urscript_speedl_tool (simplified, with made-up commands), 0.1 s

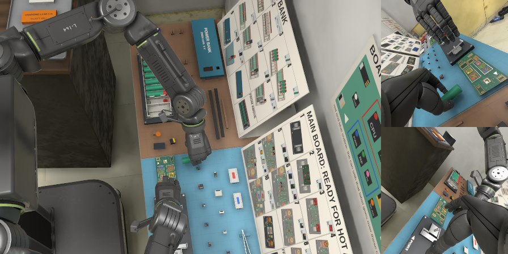R -57 1206 311, 0 100 0, -7 0 100, 81, tips 13 -10 103, 18 89 104, 3 90 105, -11 90 102, -24 88 86. L 24 1260 453, 1 100 0, -24 0 97, 6, tips 13 -26 104, 13 -51 105, 6 -37 55, -8 -34 50, -17 -33 45. Base. Camera 2140, 1 92 40, 100 -1 0

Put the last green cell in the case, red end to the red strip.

right: speedl(in_tool([0.000, 0.000, 0.000, 0.00, 0.00, 0.00]), a=5)
right: rq_move(0)
right: set_thumb([0.000, 0.000, 0.000])
right: set_index([0.000, 0.000, 0.000])
right: set_middle([0.000, 0.000, 0.000])
right: set_ring([0.000, 0.000, 0.000])
right: set_little([0.000, 0.000, 0.000])
left: speedl(in_tool([0.028, 0.102, -0.110, 0.00, 0.00, 0.04]), a=5)
left: rq_move(255)
left: set_thumb([0.000, 0.000, 0.000])
left: set_index([0.000, 0.000, 0.000])
left: set_middle([0.000, -0.006, -0.015])
left: set_ring([0.001, -0.004, -0.014])
left: set_little([0.000, 0.000, 0.000])
set_base([0.000, 0.000, 0.00])
